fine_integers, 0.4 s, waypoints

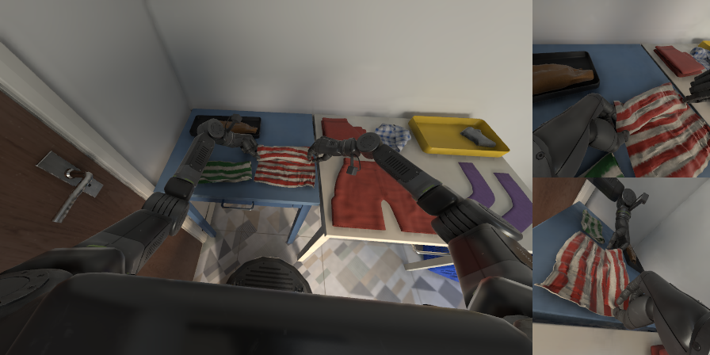R 564 -144 793, 20 25 -95, 32 90 31, 0, tips 14 37 124, 16 58 125, 7 44 71, -10 41 63, -21 40 55. L 566 82 793, -33 -66 -67, -94 16 31, 0, tips 15 -36 124, 16 -58 125, 7 -44 72, -10 -41 62, -22 -40 57. Base. Head 5 55. Camera 83 6 1373, 54 5 -84, 9 -100 0
56409,-14355,79337,5243,29080,4334,0,1448,3660,12387,1616,5761,12487,651,4362,7121,-1011,4073,6291,-2139,3995,5538,56612,8234,79335,16187,-16744,3417,0,1489,-3619,12373,1585,-5822,12519,657,-4355,7205,-991,-4136,6163,-2159,-3985,5678,0,0,0,874,9576

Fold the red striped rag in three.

56397,-14669,79844,5244,29080,4338,634,1485,3145,12415,1484,6151,12513,652,4362,7424,-1006,4061,6596,-2144,3966,5819,57163,9302,79574,16190,-16742,3415,567,1529,-3132,12458,1505,-6196,12558,655,-4357,7394,-985,-4102,6412,-2137,-3979,5853,-3,0,0,873,9573
